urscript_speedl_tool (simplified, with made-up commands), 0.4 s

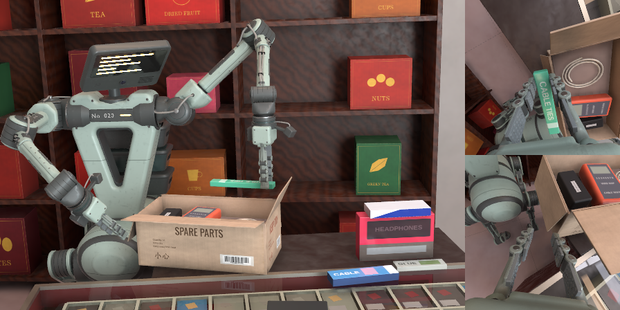R -339 584 1640, 36 71 61, 79 11 -60, 40. L 78 496 1774, 1 100 0, -30 1 -96, 29. Camera 1240, -1 23 97, 100 4 0

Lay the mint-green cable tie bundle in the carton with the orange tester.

right: speedl(in_tool([0.000, 0.000, 0.000, 0.00, 0.00, 0.00]), a=5)
right: rq_move(167)
left: speedl(in_tool([-0.136, 0.178, -0.004, 0.01, 0.00, -0.05]), a=5)
left: rq_move(204)
